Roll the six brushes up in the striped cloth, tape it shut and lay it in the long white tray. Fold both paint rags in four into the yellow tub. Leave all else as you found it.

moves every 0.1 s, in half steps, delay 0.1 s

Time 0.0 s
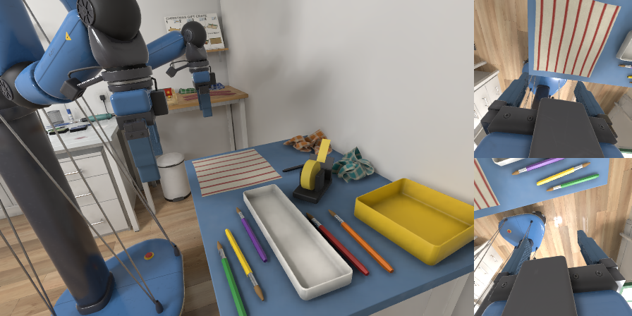C525 R461546343500600500525500403094e393510379 L470550449500600500525500403094e395503474

hold
B502497500
B508489500
B516478500
B524468500
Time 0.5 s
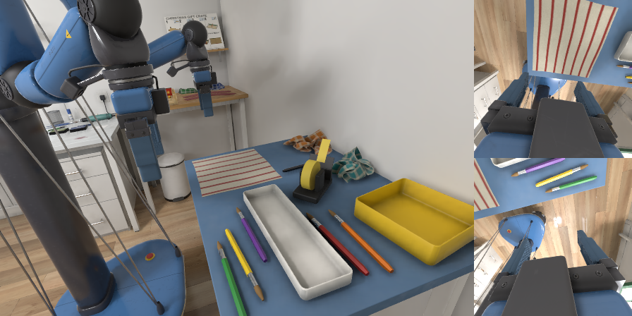C525 R463545342501600500525499403094e395510377 L472550447501600500525499403094e397503472

B529461500
L511504492 B532457500
B532456501
B530459501
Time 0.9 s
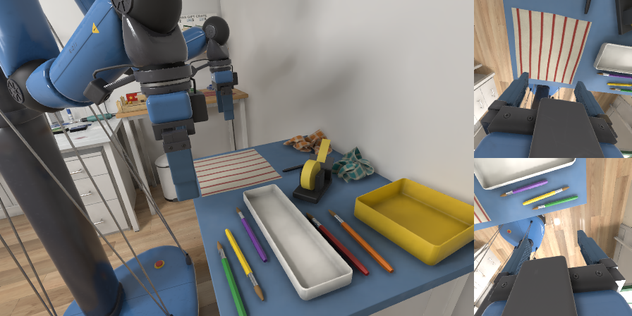C525 R482547327500600500525500403094e411510364 L491551432500600500525500403094e413503459

B527464500
B522471500
B515480500
B507490500
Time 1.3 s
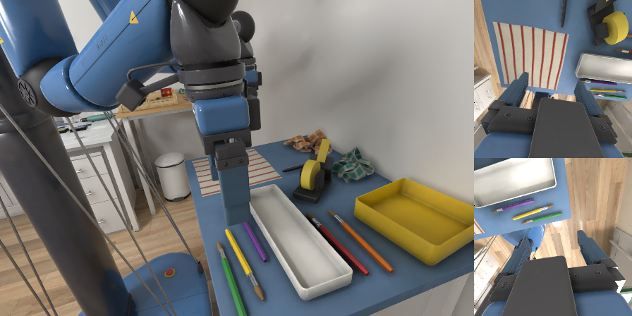C525 R497547315500600500525500403094e427510351 L506551420500600500525500403094e429503446

hold
hold
hold
hold
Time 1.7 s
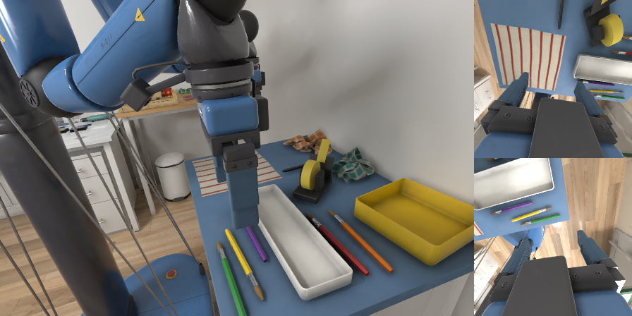C525 R497546314500600500525500403094e429510349 L506550420500600500525500403094e431503444

hold
hold
hold
hold
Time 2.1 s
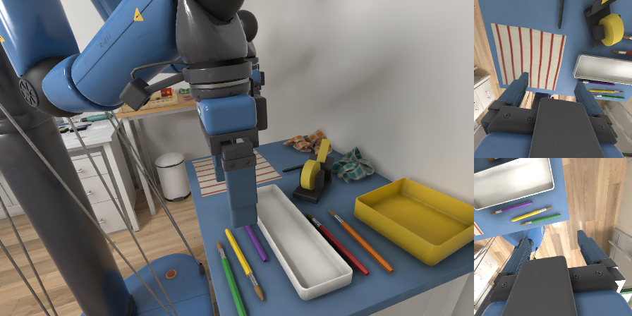C525 R498546314500600500525500403094e429510349 L507551419500600500525500403094e431503445

hold
hold
R498502500 L498502500
R502514500e500514500 L502514500e500514500
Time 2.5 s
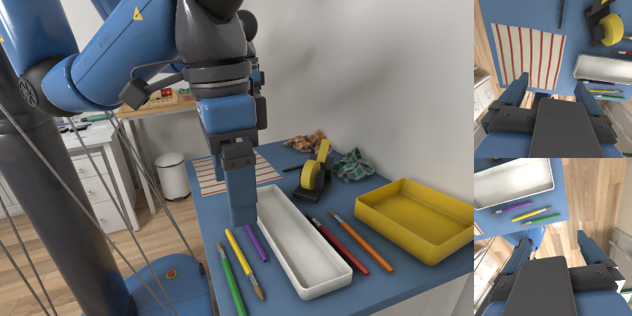C525 R497546314500600500525500403094e429510349 L506550420500600500525500403094e431503444

R502528500e500530500 L502528500e500530500
R502540500e500540500 L502540500e500540500
R500548500e498540500 L500548500e500542500
R498550500e496540501 L498550500e498542500
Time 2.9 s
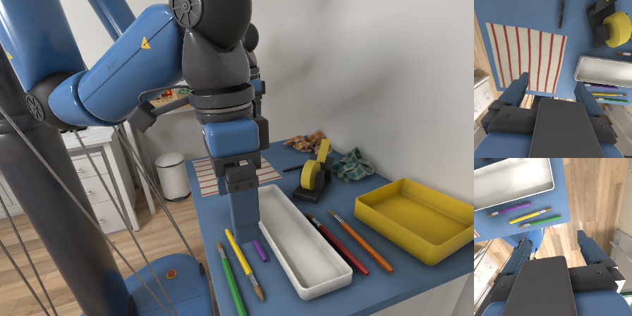C525 R498554314500600500525500403094e429515349 L507558419500600500525500403094e431509444

R498544500e498540500 L498544500e498540500
R500538500e500540500 L500538500e500540500
R500536500e500540500 L500536500e500540500
R500536500e500540500 L500538500e500540500
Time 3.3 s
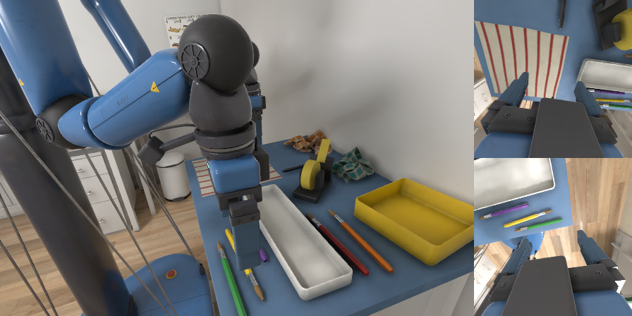C525 R497564314500600500525500403094e429524350 L506568420500600500525500403094e431518444

R500540500e500540500 L500540500e500540500
R500538500e500540500 L500538500e500540500
R500538500e500540500 L500538500e500540500
R500540500e500540500 L500540500e500540500
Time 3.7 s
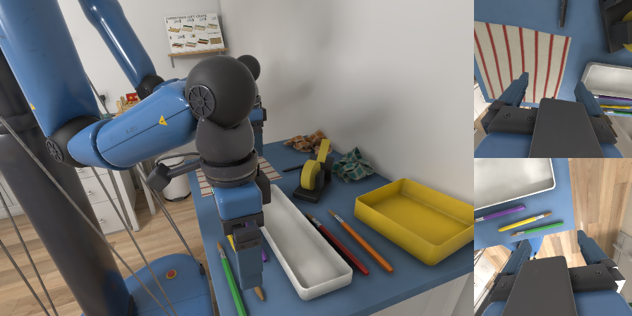C525 R497572314500600500525500403094e429533350 L507577420500600500525500403094e431527444

R500538500e500540500 L500538500e500540500
R500528500e504540499 L500528500e500540500
R500514500e504528497 L500514500e502528500
hold
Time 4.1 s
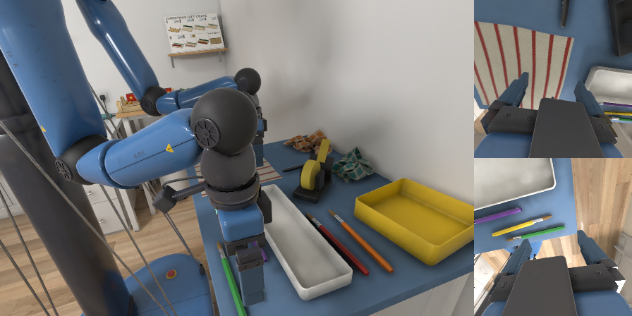C525 R497580314500600500525500403094e429542349 L506584420500600500525500403094e431536444

hold
hold
hold
hold
R498502502500488500495 L502500500500500498496
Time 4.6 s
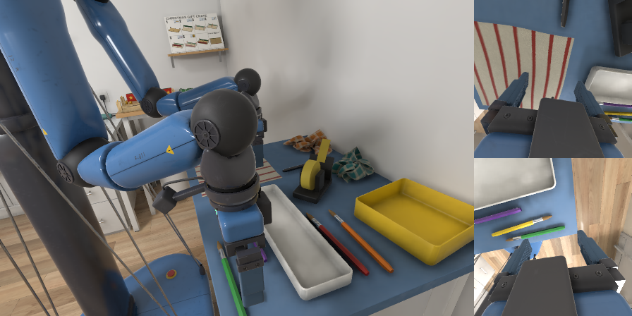C525 R497580314500600500525500403094e429544349 L507584420500600500525500403094e432537444

R495502507500474500491 L504500501502498498492
R494500509500470500500 L507500503501498496500
R494500509500470500486 L509500502501498496488
R494502509500470500500 L511500504501498496500
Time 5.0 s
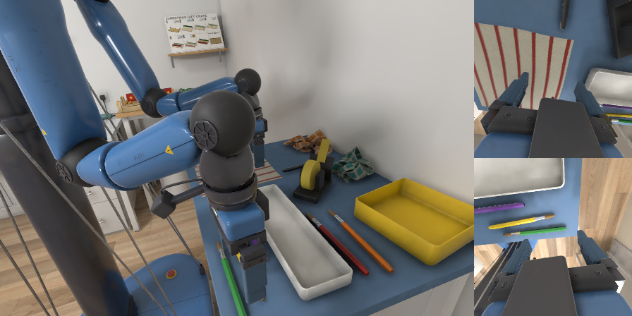C525 R497580315500600500540500408089e428544350 L508584420502600501526500403089e431537444

R495504507500470500495 L513500503501498496496
R495504507500470500500 L515500505501498496500
R494504509500470500495 L517500505501498496497
R494504509500472500500 L519502504502498498500
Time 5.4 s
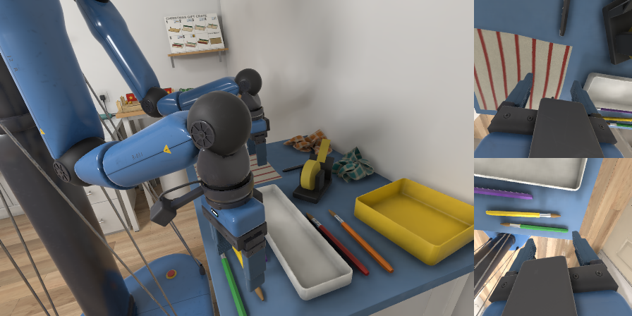C525 R495581317500600500560500420075e426544351 L510584421505600502528500404078e432537444

R496506509500472500495 L522502506502498498496
R496506509500470500500 L524500507501498496500
R495506507500470500496 L524500507501498496496
R495506507500472500500 L526500505501498496500
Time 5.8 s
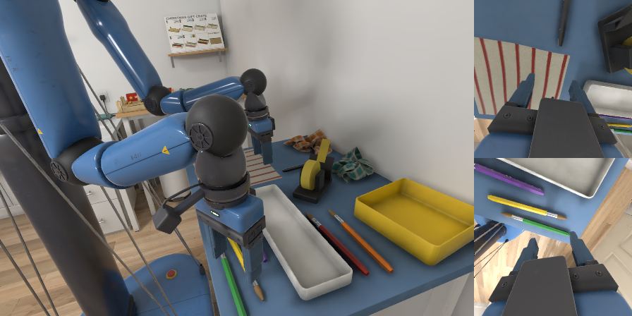C525 R494582319500600500577500436065e424544352 L515585422507600503529500404071e435535444

R494508509500472500495 L527500505501498496496
R494508509500470500500 L528500507501498496500
R496508509500470500495 L528502509501498496496
R496508509500470500500 L530502508501496496500
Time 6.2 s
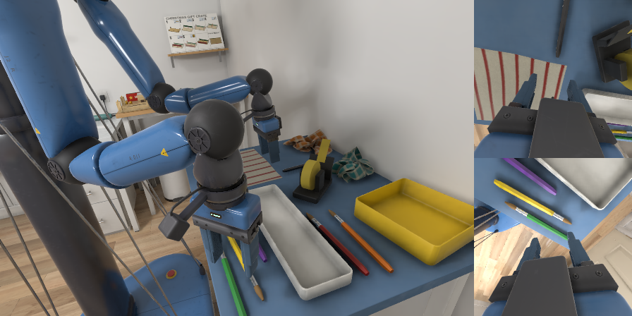C525 R493584321500600500589500455056e422544353 L521585423510599504531500405063e439534444

R494510509500470500495 L530502508501496496496
R493510507500472500500 L530500508501498496500
R495510507500472500496 L530502508501498496496
R496510509500470500500 L532502508501498496500
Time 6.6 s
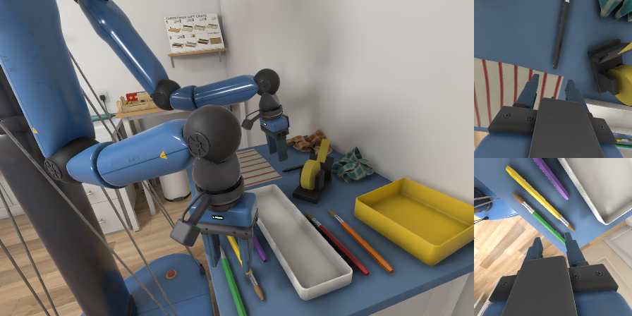C525 R492586323500600500597500476046e420543354 L528585425513599505533500406055e443531443

R494510509500470500495 L533502510501498496495
R494512509500472500500 L537504511
R494516509500472500496 L541510512500500498494
R494520511500470500500 L550520514
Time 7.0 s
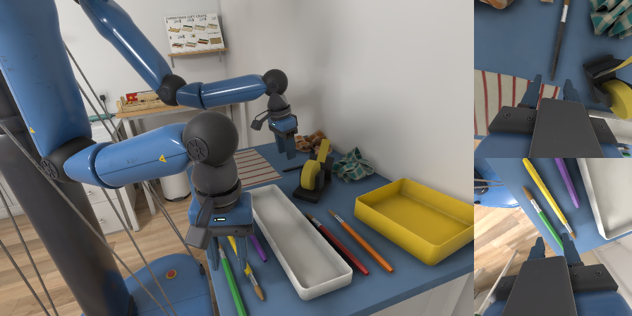C525 R491588325500600500600500499037e418543354 L536586427516599506534500406046e449528443

R494524511500470500495 L557528517500500500495
R496526509500470500500 L550532516
R497526507502472500500 L537532513
R498524502502482500500 L520530508
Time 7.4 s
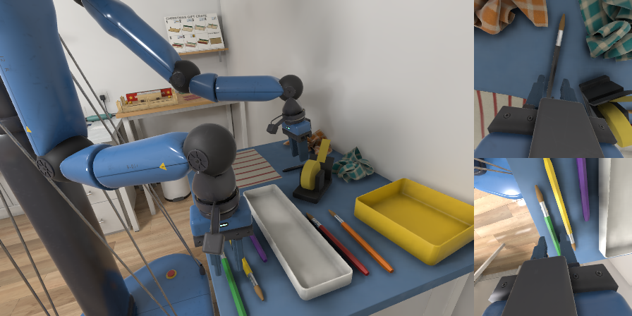C525 R490594327500600500597501523028e415543355 L547592431515599506534500406035e461518443

R498524500 L507526503
R498522500 L498524500
R498520500 L498522498
R500512500
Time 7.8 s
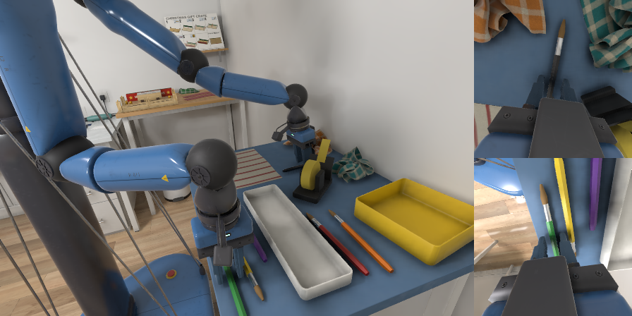C525 R489599328500600500595500530028e415543355 L550598432516599506534500406035e467512442

L502502500
hold
R500500500
R500500500500500500479 L498500500500500500472
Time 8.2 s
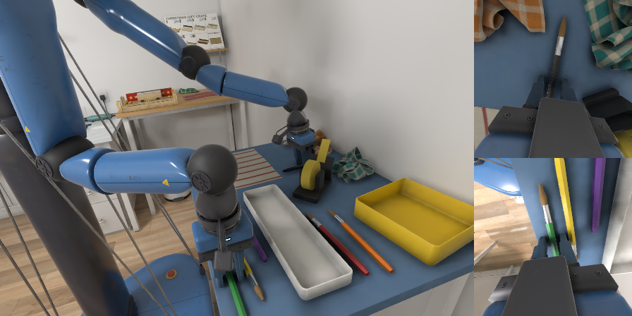C525 R489601328500600500595500530028e415543355 L550600432516599506534500406035e468510442

hold
hold
hold
hold
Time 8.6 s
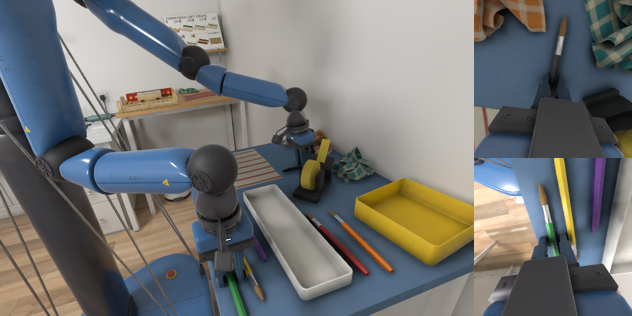C525 R489601328500600500595500530020e415543355 L550600432516599506534500406013e468510442

hold
hold
hold
R500480500 L495480505
R500462500 L489460508
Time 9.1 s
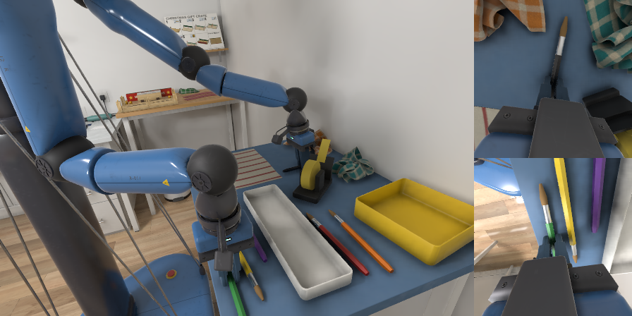C525 R489600328500600500595500530012e415543355 L549600432516599506534500406012e468510442

R498460500 L484462511500504500500
R498468500 L482472510500508500500
R500478502 L481480508500518500500
R501484504 L479486508500526500500
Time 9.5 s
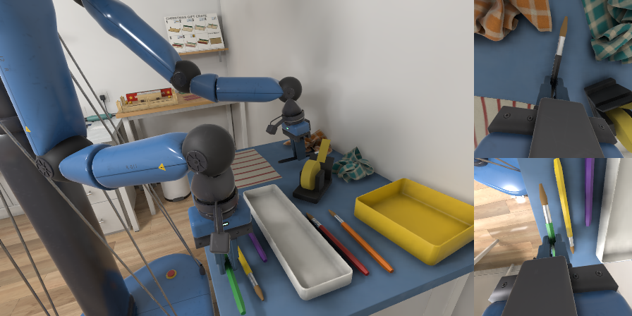C525 R489592328500600500595500530012e415543355 L546592434516599505530500404012e460520444

R501486504 L475490509500528500500
R501486506 L473490509500530500500
R500486510 L471490508500530500500
R500488512 L469492506500528500500
